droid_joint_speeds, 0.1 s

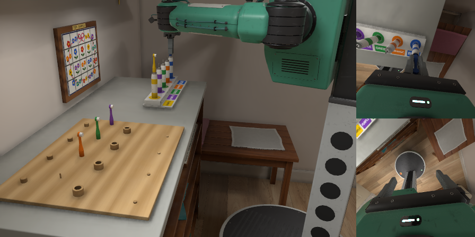R joints 117 45 -75 138 -52 97 -82, 302 -159 336, 0 0 -100, 0 -100 0, 110. L joints 90 -5 -85 55 87 -94 82, 677 -111 161, 0 0 -100, 38 -92 0, 12. Torso joints 648. Base. Camera -154 1152 426, 49 -79 -38, -85 -53 2

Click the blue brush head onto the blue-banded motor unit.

[0.00, 0.00, 0.00, 0.00, 0.00, 0.00, 0.00, 0.00, -0.03, 0.01, -0.01, 0.04, -0.02, 0.02, 0.02, 1.00, 0.000, 0.000, 0.000, 0.00]
